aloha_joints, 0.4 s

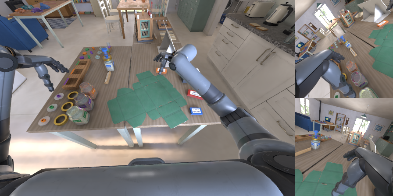R joints 37 38 -29 103 40 -60 44, 677 -97 1031, 13 40 -91, 97 12 19, 96, tips 17 -13 122, 29 106 123, 6 107 125, -18 107 121. L joints 7 54 23 133 58 -103 25, 470 382 1127, 0 0 -100, -100 0 0, 96, tips 17 13 122, 29 -106 123, 6 -107 125, -18 -107 121. Torso joints 682. Base. Head -2 53. Camera 124 -3 1428, 59 -2 -80, -4 -100 0
[0.129, 0.938, 0.394, 2.325, 1.008, -1.792, 0.434, 1.00, 0.017, 0.013, 0.122, 0.029, -0.106, 0.123, 0.006, -0.107, 0.125, -0.018, -0.107, 0.121, 0.641, 0.662, -0.505, 1.793, 0.705, -1.054, 0.775, 1.00, 0.017, -0.013, 0.122, 0.029, 0.106, 0.123, 0.006, 0.107, 0.125, -0.018, 0.107, 0.121, 0.682, 0.000, 0.000, 0.000, -0.041, 0.934]

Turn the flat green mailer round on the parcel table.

[0.129, 0.938, 0.395, 2.325, 1.008, -1.793, 0.434, 1.00, 0.017, 0.013, 0.122, 0.029, -0.106, 0.123, 0.006, -0.107, 0.125, -0.018, -0.107, 0.121, 0.694, 0.595, -0.492, 1.667, 0.878, -1.206, 0.881, 1.00, 0.017, -0.013, 0.122, 0.029, 0.106, 0.124, 0.006, 0.107, 0.125, -0.018, 0.107, 0.121, 0.682, 0.000, 0.000, 0.000, -0.042, 0.933]
